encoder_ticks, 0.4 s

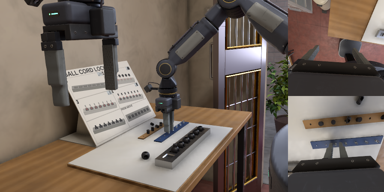R joints 8 49 2 85 -29 47 19, 538 -254 37, 0 0 -100, -8 -100 0, 19. L joints -4 9 -14 92 -18 77 -6, 418 341 297, 0 0 -100, 0 -100 0, 110. Torso joints 507. Camera 151 675 369, 45 -87 -20, -89 -45 -5
2138,2610,2069,3014,1713,2585,2259,19,1997,2151,1889,3092,1842,2921,1985,110,507

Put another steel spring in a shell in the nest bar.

2138,2610,2069,3015,1713,2585,2259,7,1997,2151,1889,3092,1842,2921,1985,110,507
